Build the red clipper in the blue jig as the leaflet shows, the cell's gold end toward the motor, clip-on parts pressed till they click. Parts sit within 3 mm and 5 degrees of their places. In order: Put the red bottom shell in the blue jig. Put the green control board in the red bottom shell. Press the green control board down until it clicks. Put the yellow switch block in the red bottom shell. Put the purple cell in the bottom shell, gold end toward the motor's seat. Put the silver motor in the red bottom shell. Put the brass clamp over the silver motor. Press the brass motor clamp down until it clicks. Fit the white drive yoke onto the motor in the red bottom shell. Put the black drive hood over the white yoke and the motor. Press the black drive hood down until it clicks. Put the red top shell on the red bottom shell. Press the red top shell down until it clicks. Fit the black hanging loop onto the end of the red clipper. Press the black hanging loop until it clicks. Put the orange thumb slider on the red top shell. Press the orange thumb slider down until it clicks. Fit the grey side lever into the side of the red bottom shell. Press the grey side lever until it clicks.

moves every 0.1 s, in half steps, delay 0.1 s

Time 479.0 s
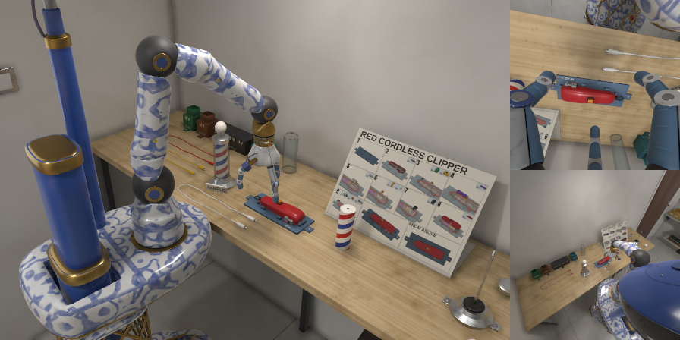C531 R510681524502600502455499589133t500426647i565537647m435537647e447575493

Rm498501500
Rt500498499
hold
hold
hold
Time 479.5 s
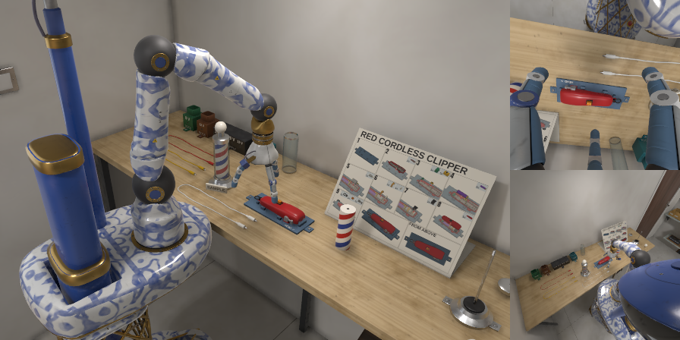C531 R509680523500600500455500589142t500418647i571541647m429541647e447575493

hold
hold
hold
hold
hold
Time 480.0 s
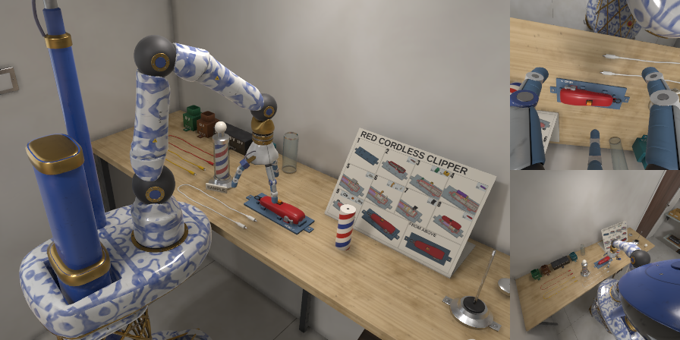C531 R509680523500600500455500589142t500418647i571541647m429541647e447575493

hold
hold
hold
hold
hold
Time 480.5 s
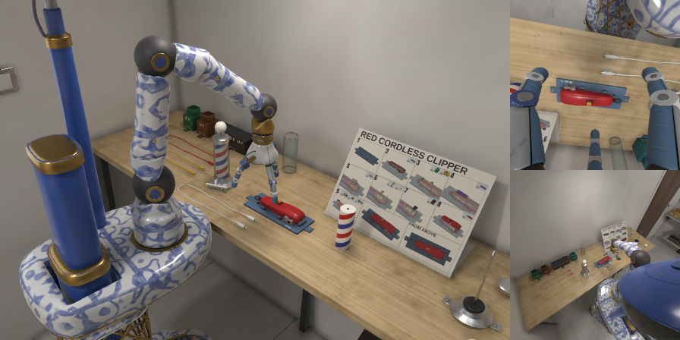C531 R509680523500600500455500589142t500418647i571541647m429541647e447575493

done
